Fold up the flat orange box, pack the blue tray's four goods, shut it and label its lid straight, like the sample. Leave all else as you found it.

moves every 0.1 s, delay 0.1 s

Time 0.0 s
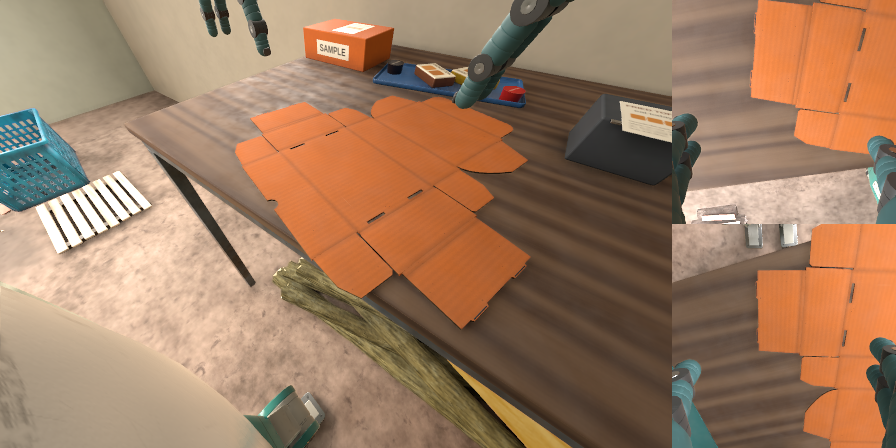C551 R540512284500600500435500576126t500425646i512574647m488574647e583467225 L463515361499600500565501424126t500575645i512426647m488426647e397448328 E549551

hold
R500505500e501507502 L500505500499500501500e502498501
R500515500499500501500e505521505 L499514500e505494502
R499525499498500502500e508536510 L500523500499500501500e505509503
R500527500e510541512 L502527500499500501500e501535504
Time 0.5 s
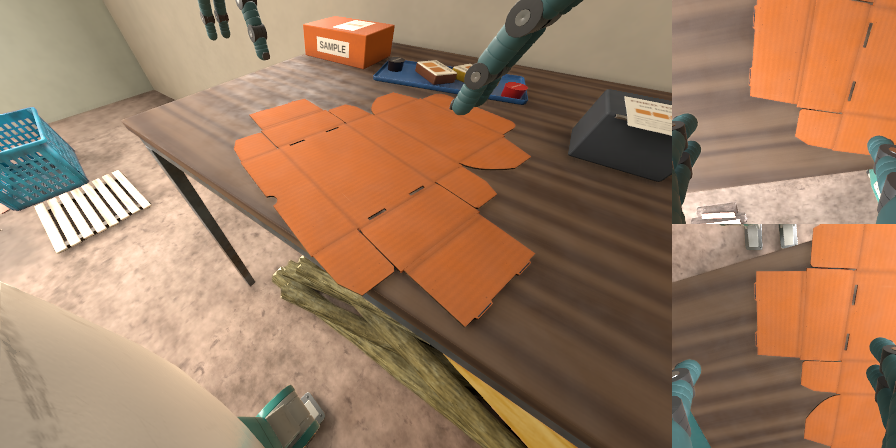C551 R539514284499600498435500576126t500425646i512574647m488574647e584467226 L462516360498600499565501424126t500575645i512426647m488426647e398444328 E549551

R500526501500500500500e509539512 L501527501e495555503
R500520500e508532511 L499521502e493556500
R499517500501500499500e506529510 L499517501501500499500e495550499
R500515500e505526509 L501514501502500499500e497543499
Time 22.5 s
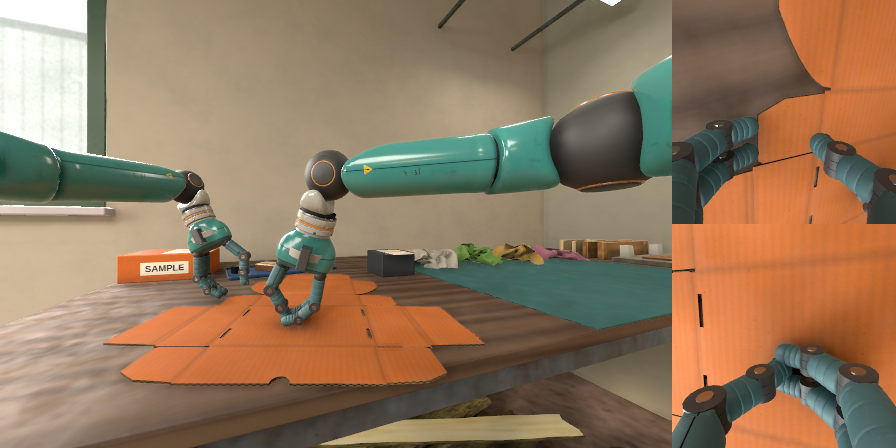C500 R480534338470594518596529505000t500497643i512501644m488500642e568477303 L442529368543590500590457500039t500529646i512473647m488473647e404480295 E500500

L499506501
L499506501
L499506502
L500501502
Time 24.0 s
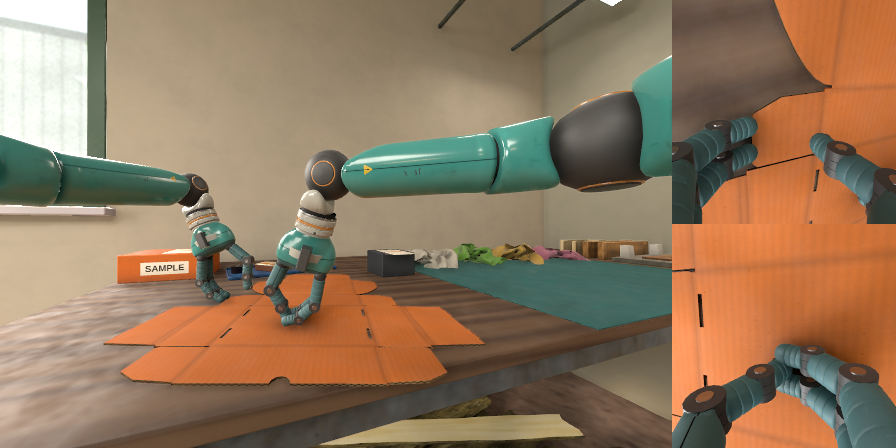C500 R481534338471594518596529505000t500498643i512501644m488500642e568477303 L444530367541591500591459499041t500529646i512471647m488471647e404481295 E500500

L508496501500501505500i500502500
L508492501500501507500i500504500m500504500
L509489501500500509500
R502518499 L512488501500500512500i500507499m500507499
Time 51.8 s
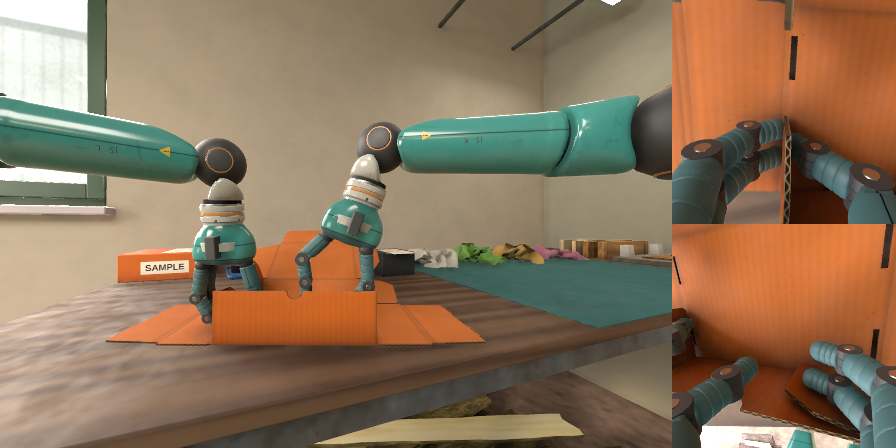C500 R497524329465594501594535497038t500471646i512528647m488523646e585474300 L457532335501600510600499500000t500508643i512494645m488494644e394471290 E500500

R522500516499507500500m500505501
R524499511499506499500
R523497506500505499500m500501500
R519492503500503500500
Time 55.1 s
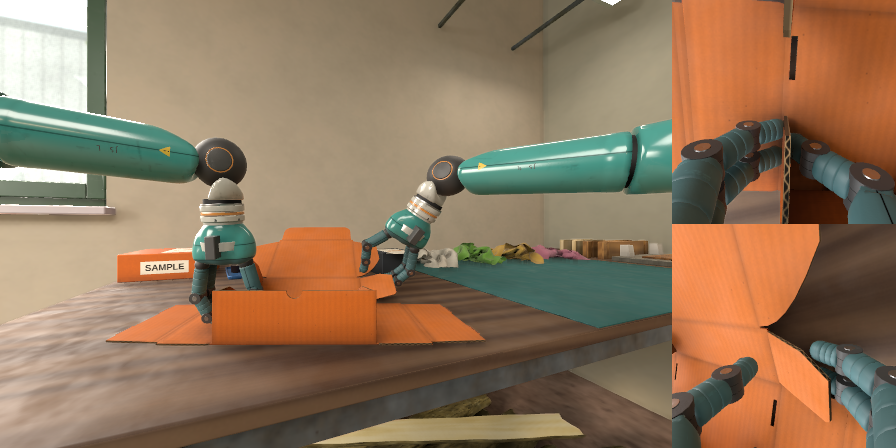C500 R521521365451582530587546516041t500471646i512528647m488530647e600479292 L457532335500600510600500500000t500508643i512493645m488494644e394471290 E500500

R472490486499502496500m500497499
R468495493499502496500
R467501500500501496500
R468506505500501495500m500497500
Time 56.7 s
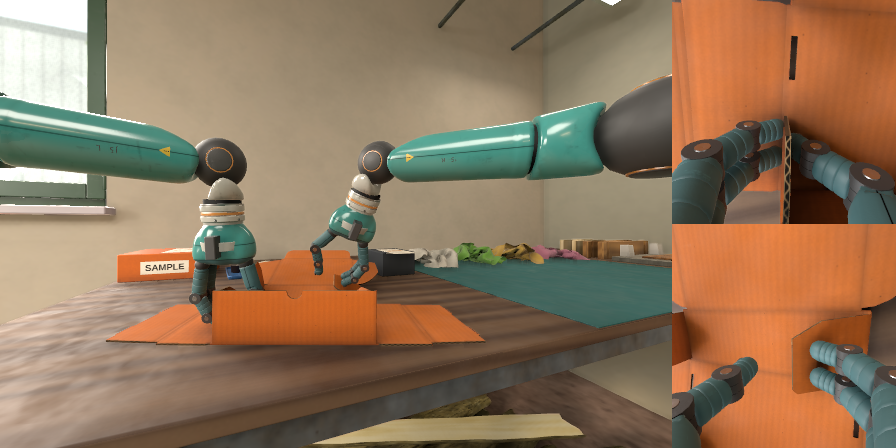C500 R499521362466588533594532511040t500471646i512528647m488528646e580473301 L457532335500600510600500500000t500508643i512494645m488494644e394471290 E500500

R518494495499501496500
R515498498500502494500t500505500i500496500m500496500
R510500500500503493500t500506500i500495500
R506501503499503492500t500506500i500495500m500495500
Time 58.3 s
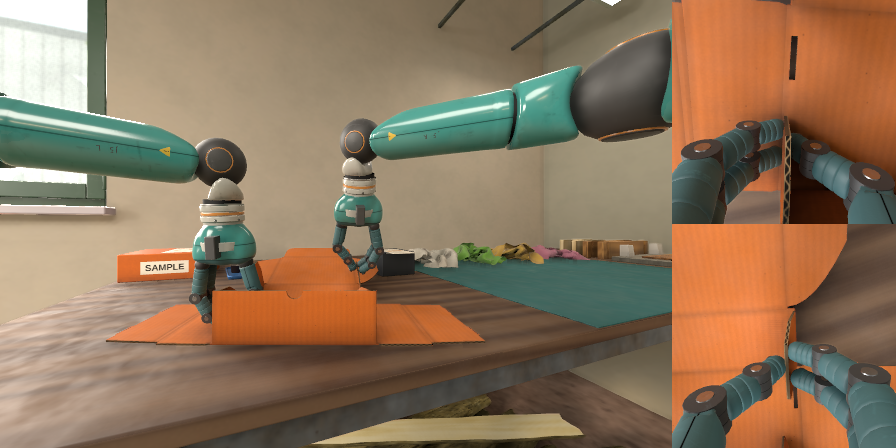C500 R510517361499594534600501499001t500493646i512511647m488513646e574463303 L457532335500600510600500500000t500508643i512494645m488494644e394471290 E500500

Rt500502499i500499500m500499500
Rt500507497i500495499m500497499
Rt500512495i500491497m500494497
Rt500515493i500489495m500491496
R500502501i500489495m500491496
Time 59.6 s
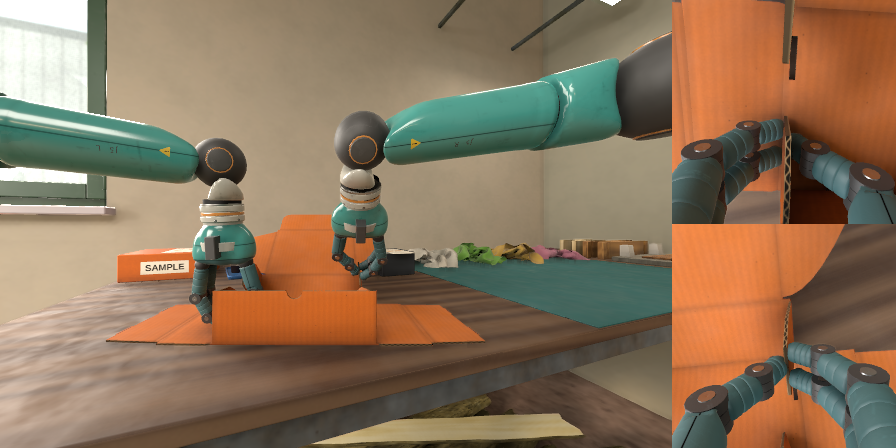C500 R510518352503581558600500495000t500495646i512509646m488510647e581464301 L457532335501600510600499500000t500508643i512494645m488494644e394471290 E500500

R499514487518501499500
R499516487518501499500m500490496
R500519488516501498500e489517503
R500522489513501498500e486511504
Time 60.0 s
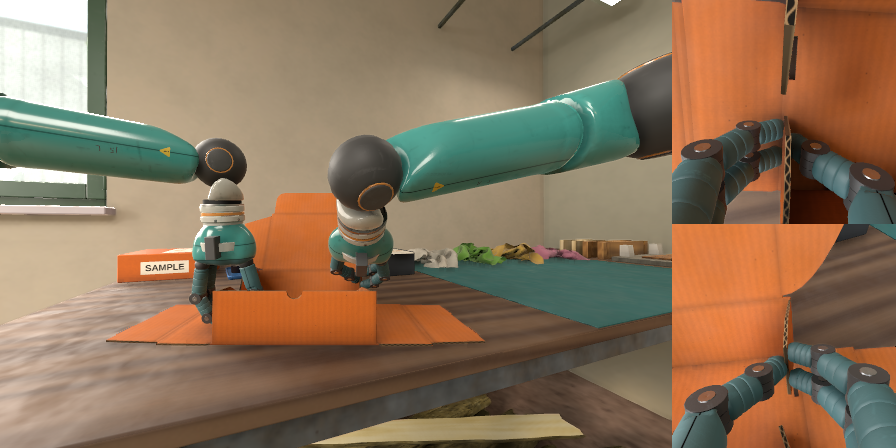C500 R510521346506559581600500493000t500495646i512509646m488510647e579469302 L457532335500600510600500500000t500508643i512494645m488494644e394471290 E500500

R500522494508500499500e487507503
R500521499e491506501 L498517499
R501518503e494501501
R501518505e495501501
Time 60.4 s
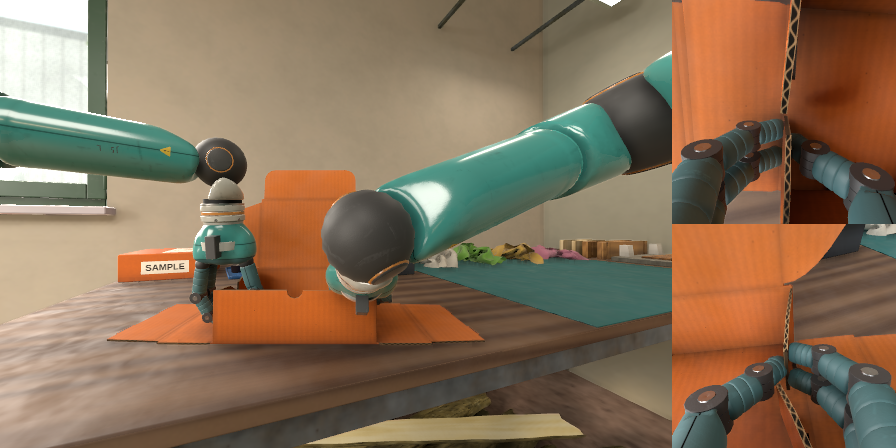C500 R510527342506546588600500493000t500495645i512510646m488510646e574472303 L457532335500599510600500500000t500508643i512494645m488494644e394471290 E500500

R502516506e497504500 L498518499
Re498504500
hold
hold
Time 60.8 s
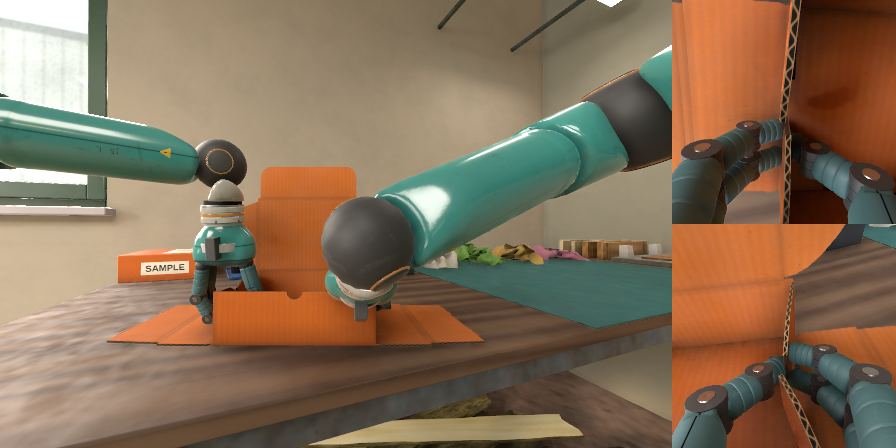C500 R509528342506548587600502493000t500495645i512510645m488510646e574471303 L457532335500599510600500500000t500508643i512494645m488494644e394471290 E500500

hold
hold
R502514507
R502515507
hold
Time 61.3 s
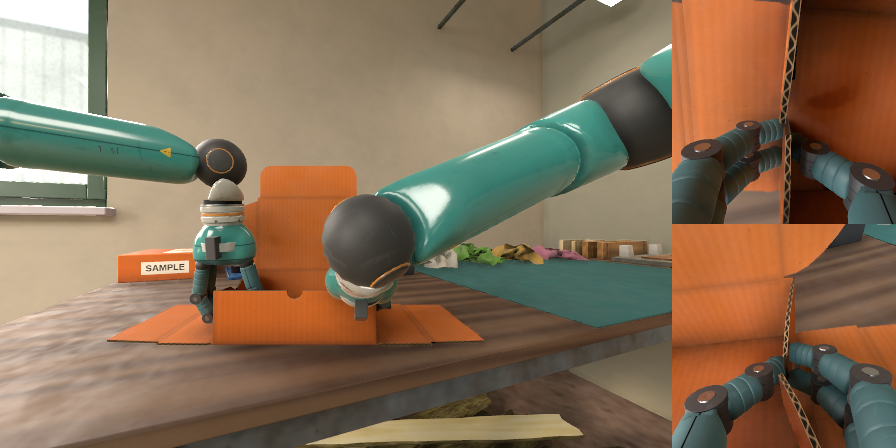C500 R509528342505549587600502493000t500495645i512510645m488510646e574471304 L457532335500599510600500500000t500508643i512494645m488494644e394471290 E500500

hold
R503515507502501497500
hold
hold
L498509499t500483493i500514495m500513496
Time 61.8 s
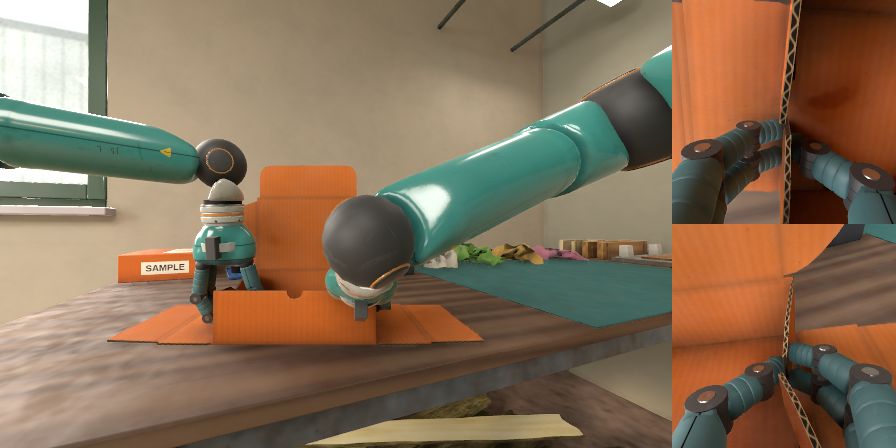C500 R509529342505549587600503492000t500495645i512510645m488510646e574471304 L457532335500599510600500500000t500508643i512494645m488494644e394471290 E500500

L498501499t500485493i500512495m500511496
L498500499t500495497i500504498m500504498
R503514507 L499501500t500501499i500499499m500499499
Lt500502499i500498499m500498499
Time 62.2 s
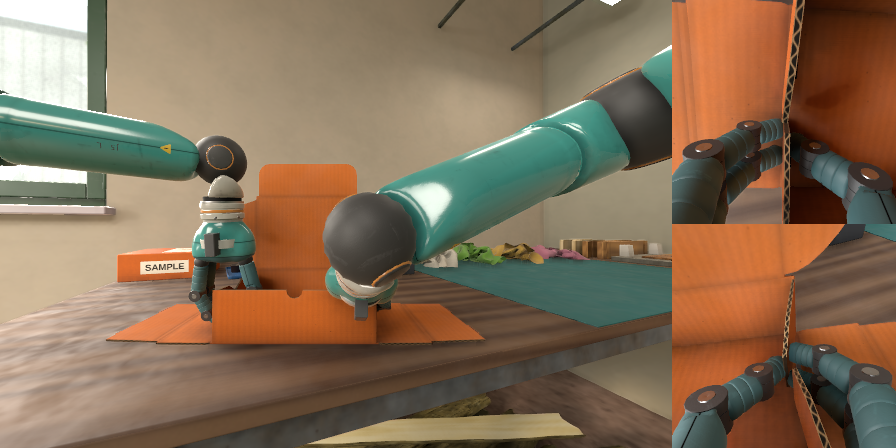C500 R509529341505550587600503493000t500495645i512510645m488510646e574471303 L457531335500600509600500500000t500509644i512493646m488494645e394470290 E500500

L500500500t500503499i500497499m500497499
L499494501500500498500t500503500i500496500m500496500
L499486502502500496500t500513501i500486501m500486501
L499475502503501494500t500516502i500483502m500483502
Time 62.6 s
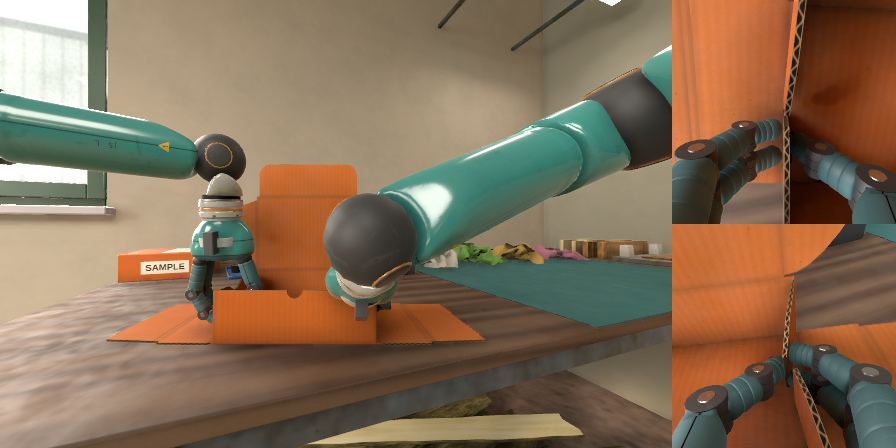C500 R509529341505549587600503493000t500495645i512510645m488510646e574471303 L456530334501600509600499500005t500512643i512490645m488491644e393470289 E500500

R503515507 L498465503503501492500i500486501m500485501
L492466503502502491500t500507501m500491501
L482473503501502489500t500503500
L469488503499501488500i500498500
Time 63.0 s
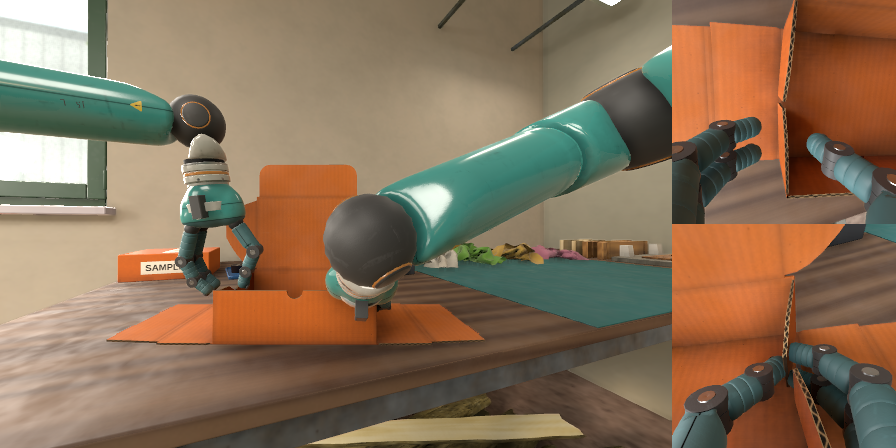C500 R509529341505549587600503493000t500495645i512510645m488510646e574471303 L456518334510599513599490499035t500527645i512475647m488475646e387465284 E500500

L458501504497501487500t500501500
L453510504495501488500e473499466
L454514504495501489500
L457519505493501491500
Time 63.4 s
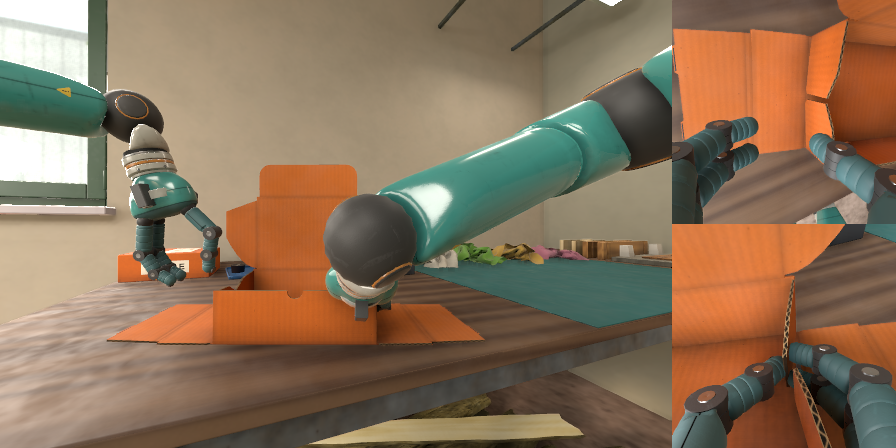C500 R509529341505549587600503493000t500495645i512510645m488510646e575471303 L442513334528595511596472497039t500529645i512472647m488473646e375464271 E500500

L460523505492501493500
L470525505494501495500
L481525504496500497500
L493522503
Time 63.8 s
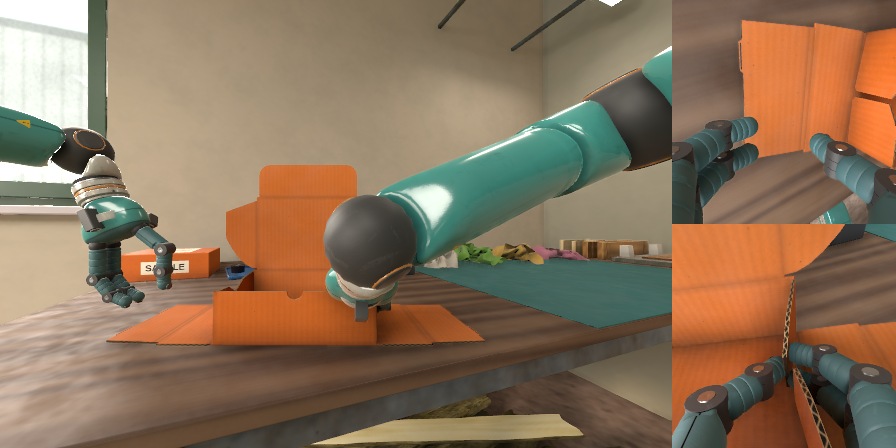C500 R509529341505550587600503493000t500495645i512510645m488510646e574471303 L423522335541591502591459499039t500529645i512472647m488472646e372467266 E500500

L499518502499500500500
L501511502
hold
hold
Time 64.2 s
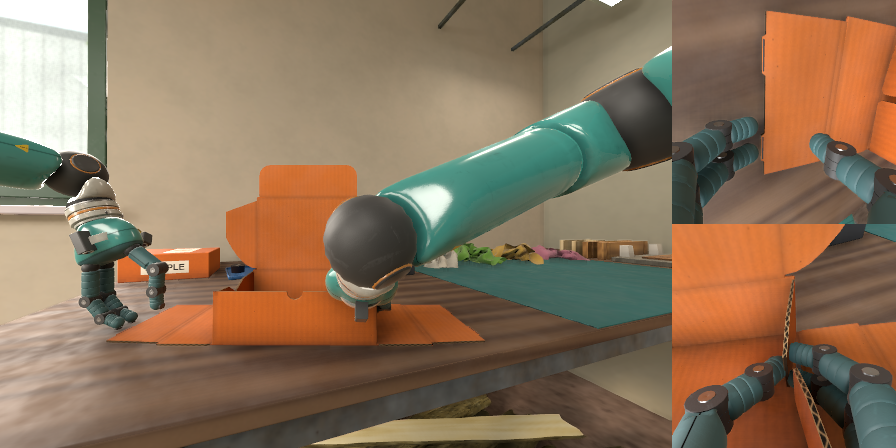C500 R509529341505550587600503493000t500495645i512510645m488510646e574471303 L421529335543590500590457500039t500529645i512472647m488472646e372470266 E500500

hold
hold
hold
L500503503
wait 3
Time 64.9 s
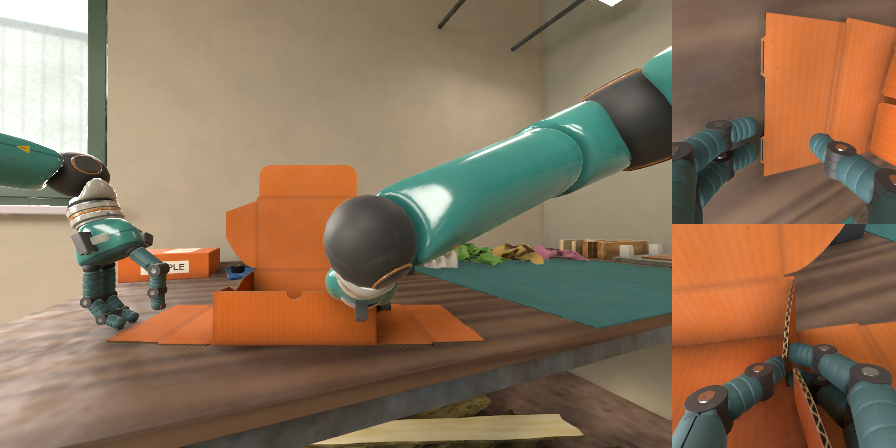C500 R509529341505550587600503493000t500495645i512510645m488510646e574471303 L421529335542591500591458500039t500529645i512472647m488472646e372470266 E500500

L500503503
L500505503
L499506502
L500507502
L500501502
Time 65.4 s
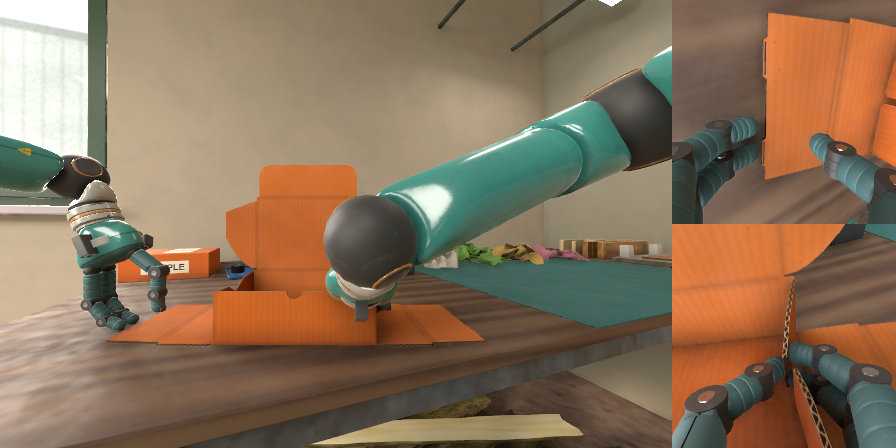C500 R509529341505550587600503493000t500495645i512510645m488510646e574471303 L421530336542591500591458500039t500529645i512472647m488472646e372470266 E500500

hold
hold
hold
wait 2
L505503501
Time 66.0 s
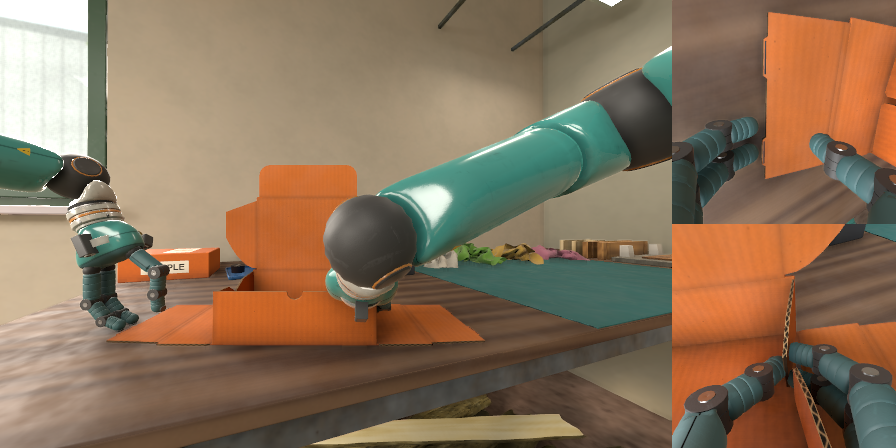C500 R509529341505550587600503493000t500495645i512510645m488510646e574471303 L421530335542591500591458500039t500529645i512472646m488473646e372470266 E500500

L510503499500501500500
L511502499
L510501501
L509498502499500503500
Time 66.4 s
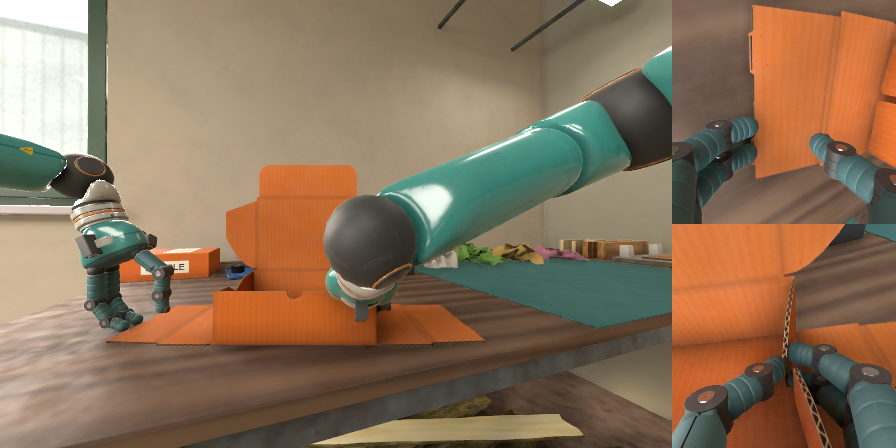C500 R509529341505550587600503493000t500495645i512510645m488510646e574471303 L424530335542591500591458499040t500529645i512472646m488470646e372470266 E500500

L508494502499500506500
L509489502500500509500m500506500
L511487502500500512500i500504499m500508499
L515486502500500514500m500510499
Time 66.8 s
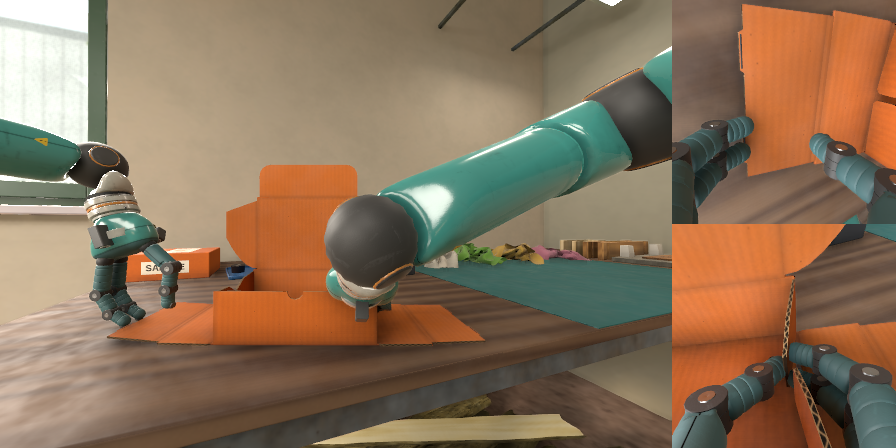C500 R510529341505550587600503493000t500495645i512510645m488510646e575471303 L426528335535594500594465500044t500529645i512469647m488466647e374469269 E500500

L518486502500500516500i500501500m500513498
L521487502500500516500m500516497
L523490502500500516500m500518497
L523493502500500515500m500520496
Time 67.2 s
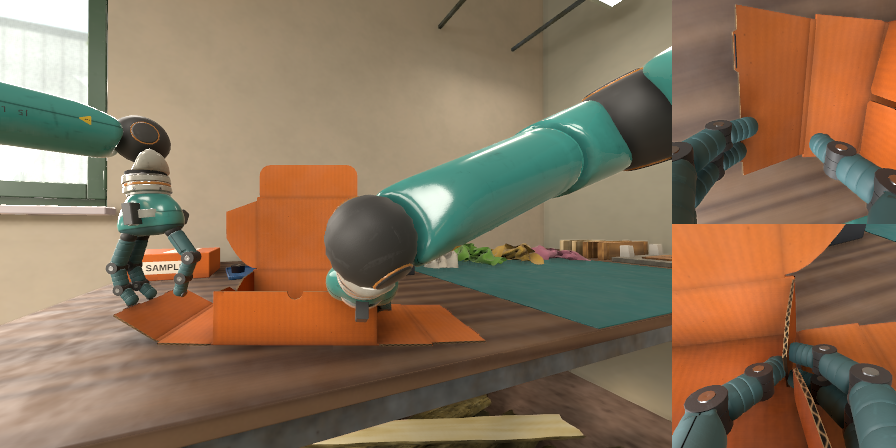C500 R510529341505550587600503493000t500495645i512510645m488510646e575471303 L431520335510599500599490499044t500529645i512472646m488463648e380466277 E500500

L522496502500500512500m500521496
L515500502500500507500m500523495
Lm500523495
Lm500523495
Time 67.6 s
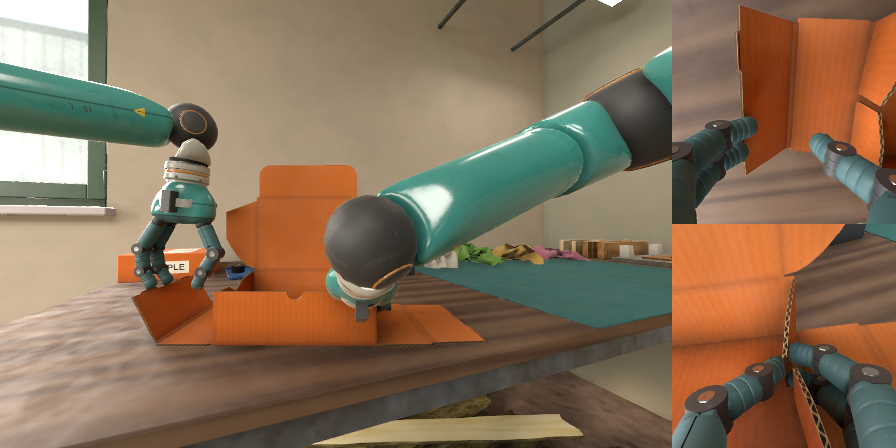C500 R509529341505550587600503493000t500495645i512510645m488510646e574471303 L438517335491600501600509500043t500529645i512472647m488466647e388464285 E500500

L503507503499500498500m500521496
hold
L503508502m500515498
Lm500510500
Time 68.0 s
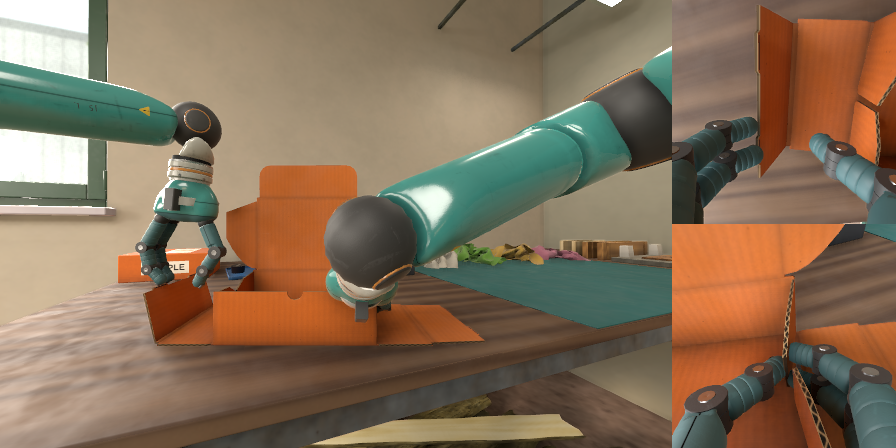C500 R509529341505550587600503493000t500495645i512510645m488510646e574471303 L438516335490600500600510500036t500529645i512472647m488479643e389464286 E500500

Lm500503502
Lm500496504
Lm500491506
L495506502499500495500m500486507
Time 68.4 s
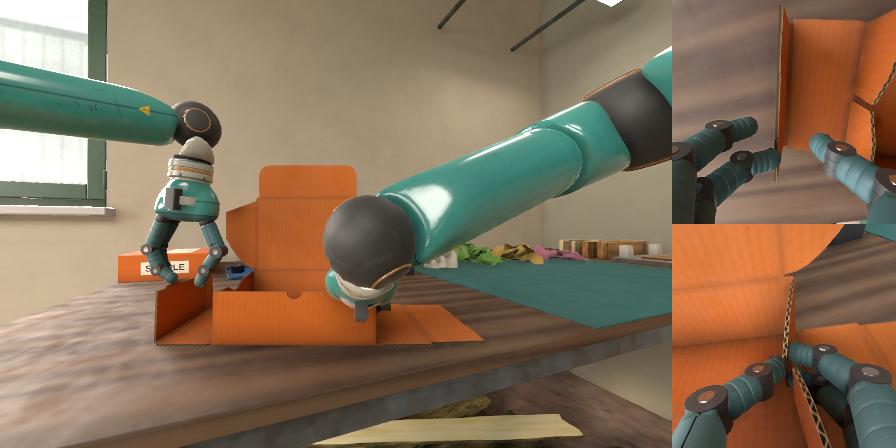C500 R509529341505550587600503493000t500495645i512510645m488510646e574471303 L439516335491600500600509500030t500529645i512472647m488491640e389464286 E500500

L487502502499500487500m500483507
L479502502499500482500m500483506
L474504503499500481500m500488503
L472508503500500481500m500495500
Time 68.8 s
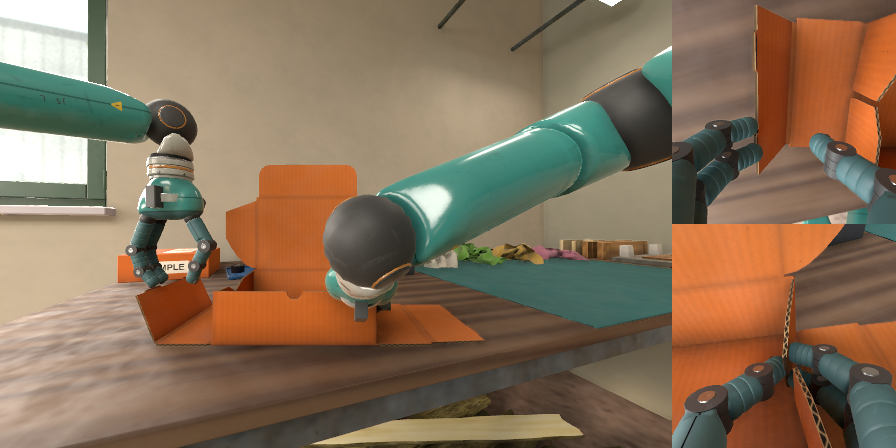C500 R509529341505550587600503493000t500495645i512510645m488510646e574471303 L434515334506600499600494499039t500529645i512472647m488474648e382464279 E500500

L472516503500500481500m500500499
L475526503500499482500m500503498e483507476
L481535503500499483500e488511483
L490531503500500487500e493512490
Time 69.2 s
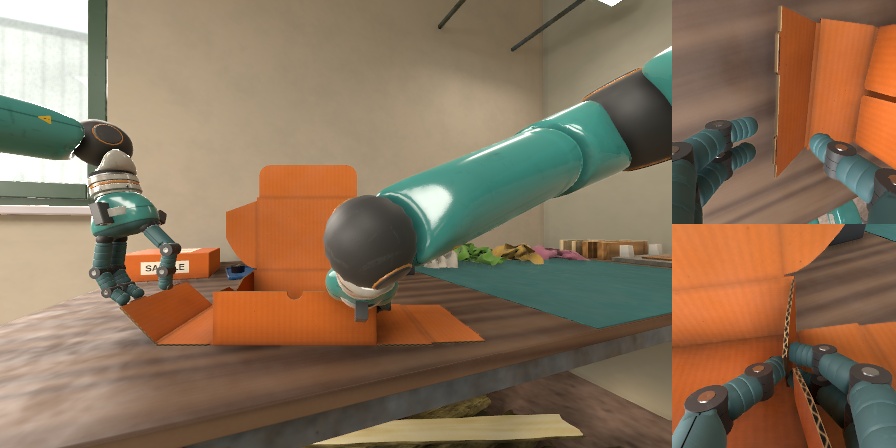C500 R509529341505550587600503493000t500495645i512510645m488510646e574471303 L424522335534594500594466500040t500529645i512472647m488471647e373467268 E500500

L500517502499500492500e498507497
L509505502500500494500e500502500
R503515507 L516503501500500495500e501504502
L519501501499500497500
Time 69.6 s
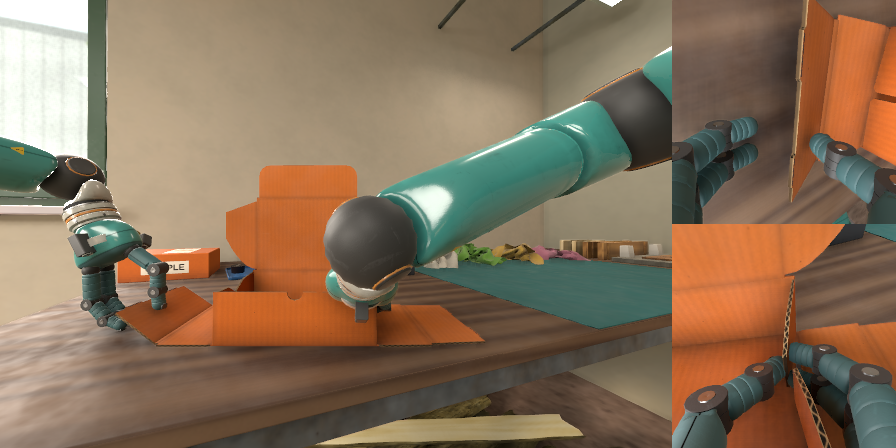C500 R509529341505549587600503493000t500495645i512510645m488510646e574471303 L423529335548588500588452499040t500529645i512472647m488472646e371470265 E500500

L520497502
L521498503
L521500503
L518501502
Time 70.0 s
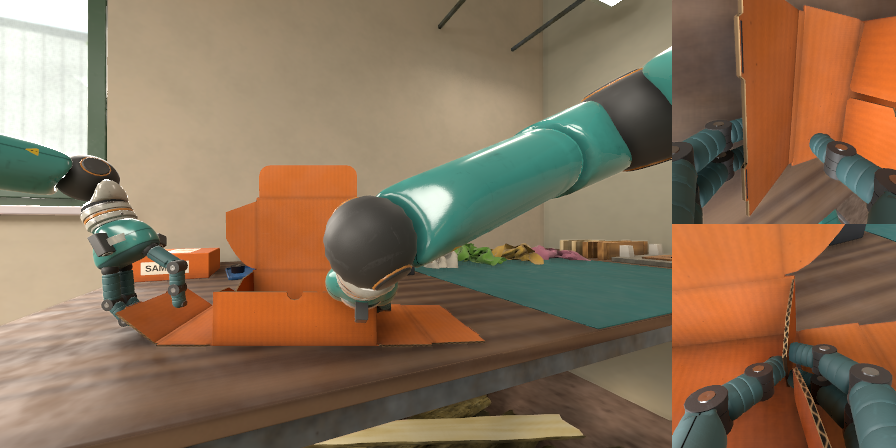C500 R509529341505550587600503493000t500495645i512510645m488510646e574471303 L431528334550587500587450500040t500529645i512472647m488472646e373472268 E500500

L512501502
L506495502501500499500
L502487503503500499500t500501500i500499500m500499500
L505477503506500500500t500503500i500498500m500498500
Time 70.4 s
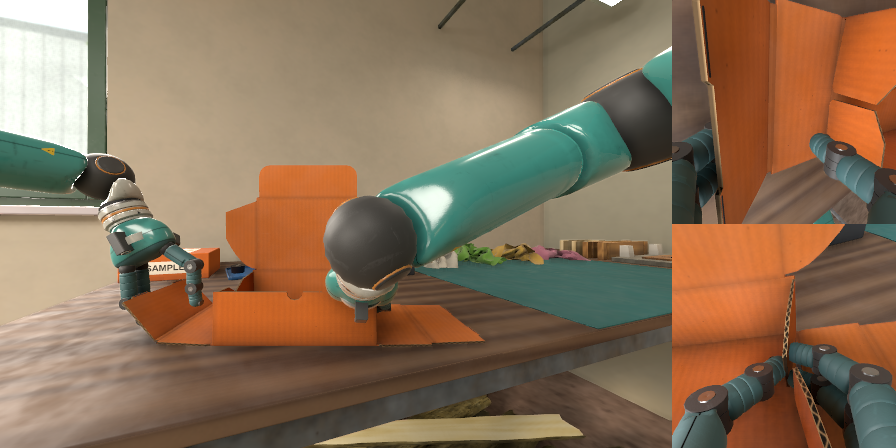C500 R509529341505550587600503493000t500495645i512510645m488510646e574471303 L437527334550587500587450499040t500529645i512471647m488472646e374472269 E500500

L514468503509500500500t500501500i500499500m500499500
L526465503511500500500t500504500i500496500m500495500
L536466503511500501500t500502500i500499500m500498500
L542473503510500503500t500506500i500494499m500494500
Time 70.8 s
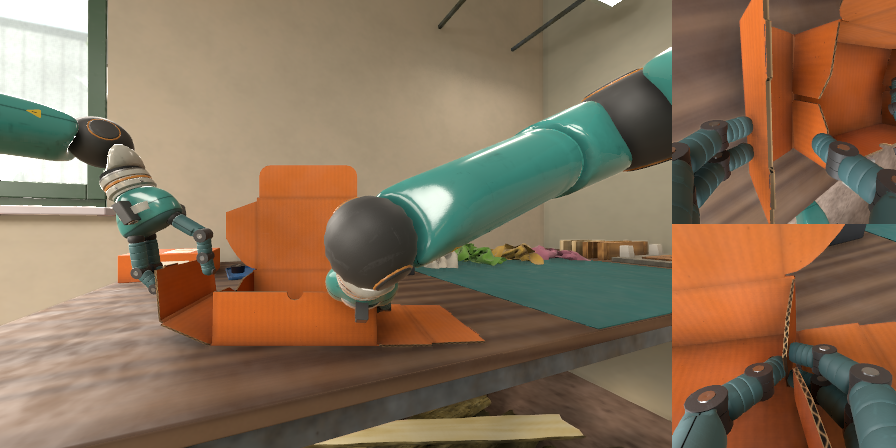C500 R509529341505549587600503493000t500495645i512510646m488510646e575471303 L443514335550586511587451493046t500531645i512468647m488468647e373467267 E500500

L544482502508499504500m500496500e514493519
L538491501506499503500i500497500m500497500e515495519
L530498501504499502500i500501500e513499516
L518501502m500502500
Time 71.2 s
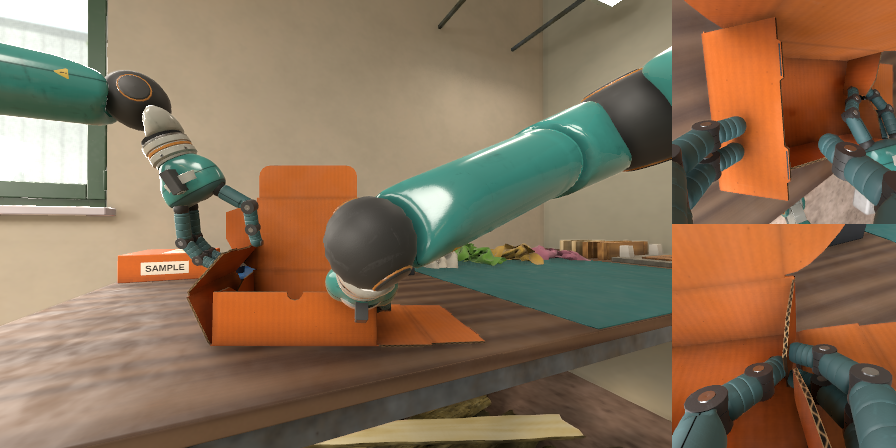C500 R509529341505549587600503493000t500495645i512510646m488510646e574471303 L459505335546586522589456488057t500536645i512463646m488461647e378464275 E500500

L507502502500500500500t500499500i500501500m500500499
L497502503500501499500t500491500i500508500m500509500
L489502504500501497500t500488500i500512500m500512500
L476501505500501494500t500489500i500512500m500512500
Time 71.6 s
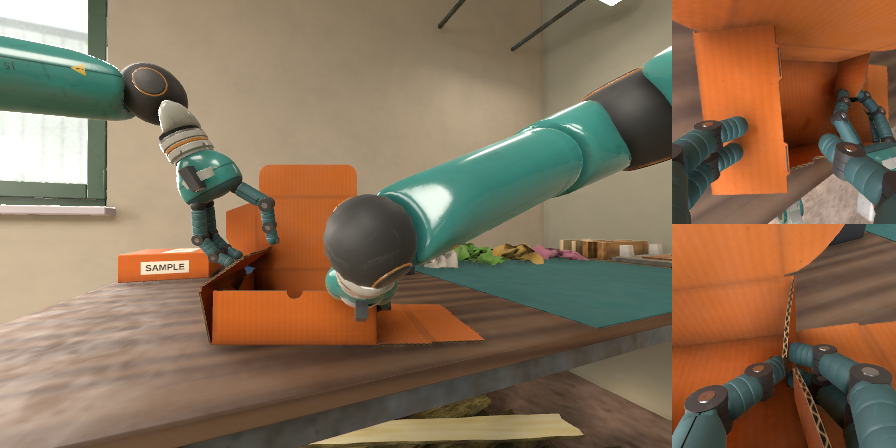C500 R509529341505550587600503493000t500495645i512510645m488510646e574471303 L465504335544586525590458487054t500534646i512465646m488461646e380464277 E500500

L464499505500502492500t500495500i500505500m500512500
L456498506501503490500t500497500i500504500m500505500
L453498507501504489500m500505500
L453498507501504489500t500497499m500501499
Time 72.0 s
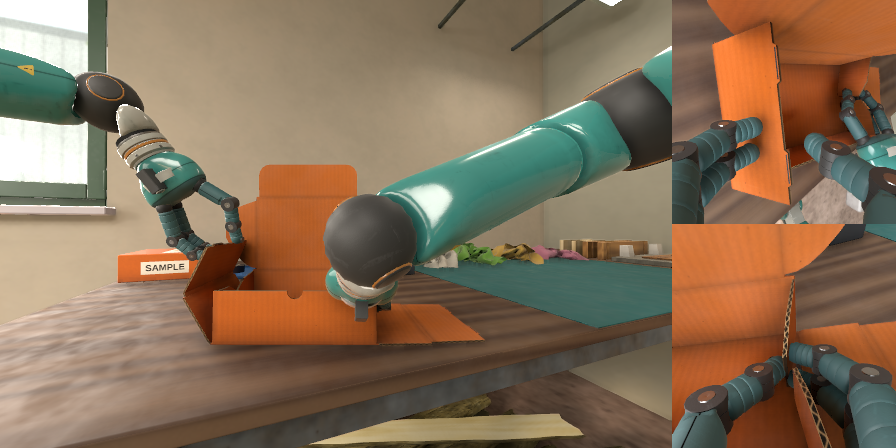C500 R509529341505550587600503493000t500495645i512510645m488510646e575471303 L451503336554580524584448484032t500524646i512476646m488474647e372464266 E500500

L455497507501503489500t500493498i500504499m500504499
L462498506500502491500t500492498i500506499m500505499
L474500504500502494500t500500501i500501500m500500501e497496492
L486501503t500505502i500498501m500500501
